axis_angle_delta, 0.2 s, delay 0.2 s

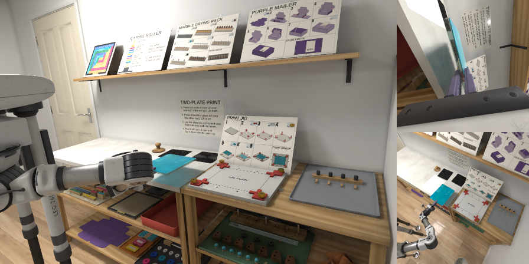R 198 596 882, -1 100 -2, 1 2 100, 9. Base. Camera 1044 -194 1326, -56 79 -23, 82 56 -7

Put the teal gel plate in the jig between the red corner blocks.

position: 0.0 0.0 3.4; rotation: 1.00 0.02 0.09 1.5; gripper: 0.0
base: 0.0 0.0 0.0
